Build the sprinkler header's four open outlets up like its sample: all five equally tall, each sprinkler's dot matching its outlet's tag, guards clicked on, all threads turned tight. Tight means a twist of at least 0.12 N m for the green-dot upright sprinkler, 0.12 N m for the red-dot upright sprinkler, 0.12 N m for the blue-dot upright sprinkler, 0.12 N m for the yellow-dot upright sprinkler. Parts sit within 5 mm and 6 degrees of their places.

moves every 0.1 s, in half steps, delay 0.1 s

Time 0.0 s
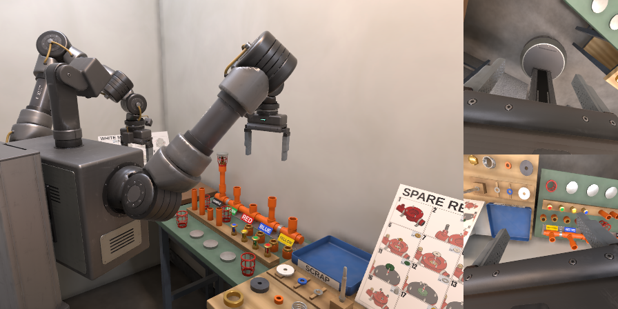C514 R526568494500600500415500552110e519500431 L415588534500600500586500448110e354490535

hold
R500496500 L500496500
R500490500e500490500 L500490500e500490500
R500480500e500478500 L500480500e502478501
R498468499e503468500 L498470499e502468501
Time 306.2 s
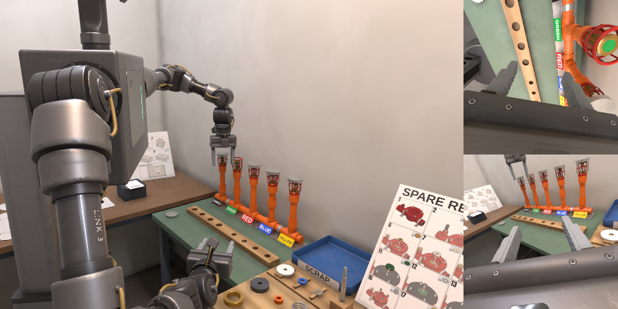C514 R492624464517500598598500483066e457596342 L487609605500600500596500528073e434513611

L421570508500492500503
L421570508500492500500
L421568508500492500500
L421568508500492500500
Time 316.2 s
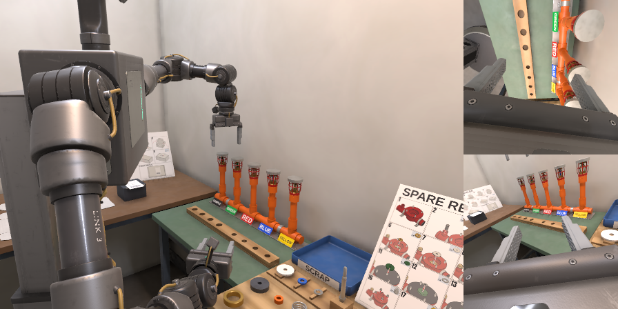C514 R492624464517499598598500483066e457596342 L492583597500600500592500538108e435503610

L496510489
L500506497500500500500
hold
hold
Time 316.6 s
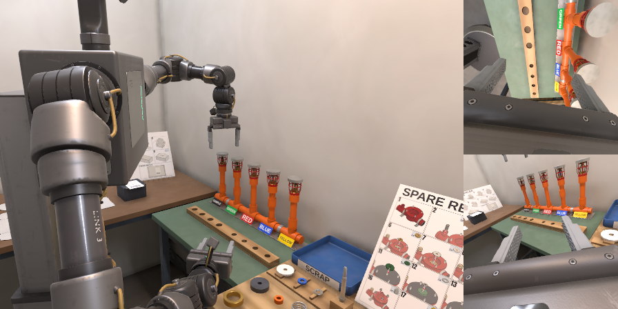C514 R492624465517500598598500483066e457596342 L491585594500600500592500538108e434503610

hold
hold
hold
hold
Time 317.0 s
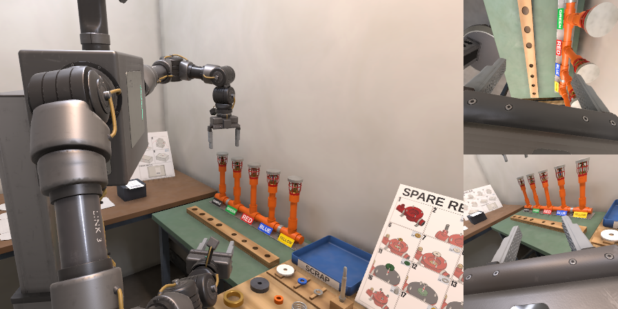C514 R492624464517500598598500483066e457596342 L491585594500600500592500538108e434503610

hold
hold
hold
hold
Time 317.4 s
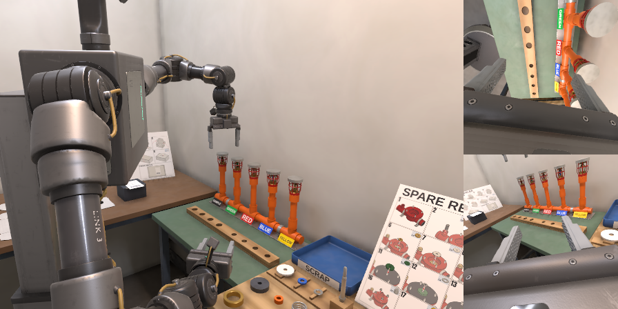C514 R492624464517500598598500483066e457596342 L491585594500600500592500538108e434503610

done
